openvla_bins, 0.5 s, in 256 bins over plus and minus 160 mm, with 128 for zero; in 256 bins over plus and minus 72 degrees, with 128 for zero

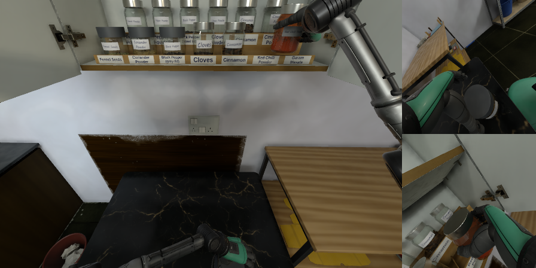R 272 -331 468, -31 -34 89, 95 -20 25, 73, tips 15 3 124, 21 90 125, 4 91 125, -13 90 122, -28 87 109. L 125 493 581, -1 82 57, -100 -1 1, 96, tips 15 19 119, 21 -113 120, 4 -114 121, -12 -114 118, -28 -110 98. Base. Head 0 36. Camera 1530, 0 -81 -58

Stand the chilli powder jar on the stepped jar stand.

107 96 177 128 129 127 155 128 128 128 128 128 128 128 128 128 128 128 128 128 128 128 129 151 145 128 128 128 255 128 128 128 128 128 128 128 128 128 128 128 128 128 128 128 128 128 128 128 128
